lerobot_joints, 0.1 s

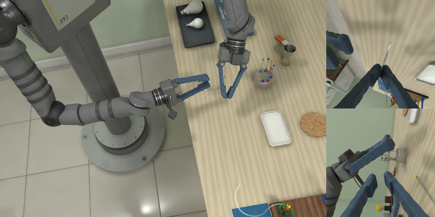R joints 20 11 -43 93 -108 23 17, 560 150 117, 50 87 -1, 19 -12 -97, 16. L joints 92 45 -114 85 136 -38 -17, 650 159 104, 28 -61 -74, 73 64 -24, 0. Camera 1006 -392 1129, -41 31 -86, 74 66 -12
{"right_j1.pos": 20.5, "right_j2.pos": 10.6, "right_j3.pos": -43.0, "right_j4.pos": 93.3, "right_j5.pos": -107.9, "right_j6.pos": 23.0, "right_j7.pos": 16.7, "right_grip.pos": 13, "left_j1.pos": 91.9, "left_j2.pos": 45.0, "left_j3.pos": -113.7, "left_j4.pos": 84.9, "left_j5.pos": 136.1, "left_j6.pos": -38.4, "left_j7.pos": -17.0, "left_grip.pos": 0}

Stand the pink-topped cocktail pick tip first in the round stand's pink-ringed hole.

{"right_j1.pos": 20.8, "right_j2.pos": 6.0, "right_j3.pos": -42.3, "right_j4.pos": 87.8, "right_j5.pos": -100.8, "right_j6.pos": 21.9, "right_j7.pos": 12.8, "right_grip.pos": 13, "left_j1.pos": 83.9, "left_j2.pos": 52.3, "left_j3.pos": -104.3, "left_j4.pos": 88.0, "left_j5.pos": 144.8, "left_j6.pos": -34.9, "left_j7.pos": -18.6, "left_grip.pos": 0}
